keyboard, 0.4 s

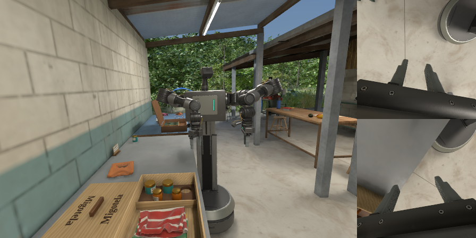R 103 425 1152, -1 100 0, 68 1 73, 79. L 422 390 1044, 0 100 0, 18 0 98, 38. Base. Camera 602, -1 19 98, 100 5 0

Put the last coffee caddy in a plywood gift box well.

L> a1 B 0 0 -13.2
